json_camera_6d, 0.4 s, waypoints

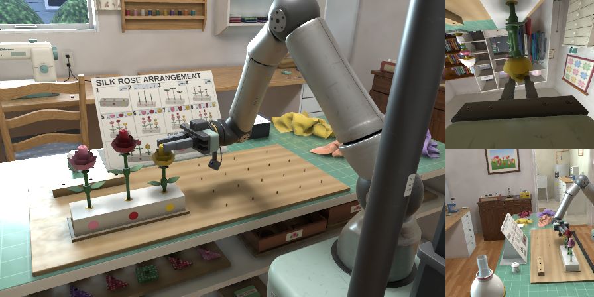R -137 -9 879, -80 20 -57, 60 33 -73, 20. Camera 526, 3 -92 -39
{"arm": {"position": [-0.137, -0.009, 0.879], "rotation": [-0.043, 0.923, 0.382, 0.602, 0.329, -0.728], "gripper": 0.020}}

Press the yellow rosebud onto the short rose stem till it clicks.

{"arm": {"position": [-0.137, 0.001, 0.883], "rotation": [-0.027, 0.922, 0.386, 0.603, 0.323, -0.729], "gripper": 0.017}}
